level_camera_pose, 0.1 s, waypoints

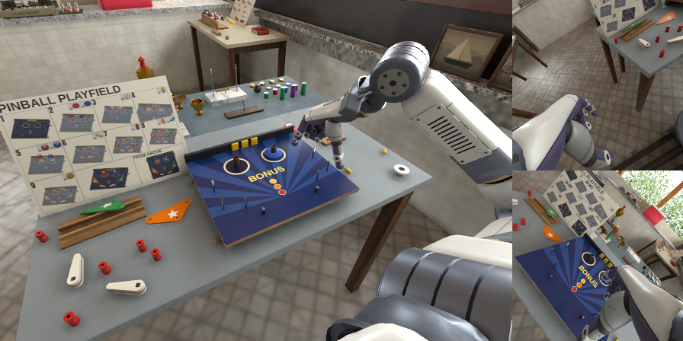R 132 329 451, 0 100 0, -71 0 71, 72, tips 15 -12 123, 15 106 124, 6 44 75, -10 41 66, -21 39 60. L -586 379 -113, 27 95 -13, 39 -24 -89, 46, tips 15 -5 124, 15 -89 125, 6 -44 75, -10 -40 66, -21 -39 60. Base. Head -39 40. Camera 1335, 0 65 76, 100 0 0
R533582363500600500429500571072t500500500i500500500m500500500r500500500l500500500 L354595222527595487539476411046t500500500i500500500m500500500r500500500l500500500 B500500500 E500500

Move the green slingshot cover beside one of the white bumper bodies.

R533582363499600501429499570071m500499501 L360586223508600496551492415046m500500499 E502500
